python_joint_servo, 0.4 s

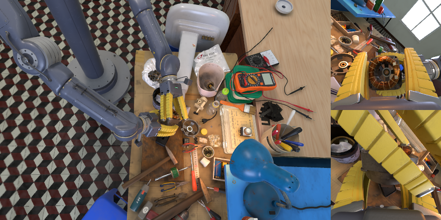R joints 49 13 -48 29 114 -55 -89, 783 -131 100, 37 66 -65, 93 -25 28, 68. L joints 40 -10 -25 29 -64 25 -79, 803 -124 166, 72 -67 -19, -38 -61 70, 89. Camera 894 -395 952, -17 33 -93, 78 62 7
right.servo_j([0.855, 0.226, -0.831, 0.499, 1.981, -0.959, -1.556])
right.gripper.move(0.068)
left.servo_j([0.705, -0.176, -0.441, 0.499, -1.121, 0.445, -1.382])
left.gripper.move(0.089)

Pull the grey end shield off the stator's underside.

right.servo_j([0.858, 0.225, -0.836, 0.502, 1.978, -0.957, -1.543])
right.gripper.move(0.059)
left.servo_j([0.731, -0.192, -0.401, 0.422, -1.095, 0.508, -1.446])
left.gripper.move(0.087)
